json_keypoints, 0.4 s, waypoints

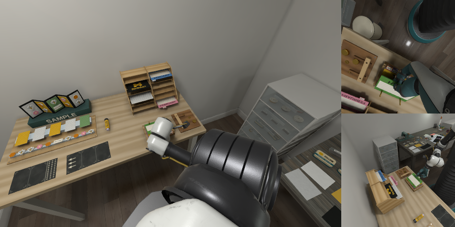R 334 -420 77, 66 -60 -45, -35 29 -89, 0, tips 15 41 124, 23 53 125, 6 54 125, -10 43 56, -22 42 51. Base. Head -55 48. Camera 36 -70 710, 39 -55 -74, -82 -58 0
{"arm": {"points": [255.4, -347.1, 131.1, 337.5, -422.5, 85.6, 330.5, -416.6, 67.7], "thumb": [14.5, 40.9, 124.0], "index": [23.3, 52.8, 125.3], "middle": [6.4, 53.7, 124.6], "ring": [-10.1, 43.1, 55.7], "little": [-21.9, 42.0, 50.6]}, "base": [0.0, 0.0, 0.000], "head": [-0.956, 0.836]}

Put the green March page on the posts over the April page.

{"arm": {"points": [251.7, -344.3, 131.7, 333.8, -419.7, 86.2, 326.9, -413.9, 68.4], "thumb": [15.1, 41.8, 123.5], "index": [23.3, 52.3, 124.8], "middle": [6.3, 53.3, 124.1], "ring": [-10.2, 43.4, 55.6], "little": [-21.2, 41.1, 51.0]}, "base": [-0.1, 0.5, 0.000]}
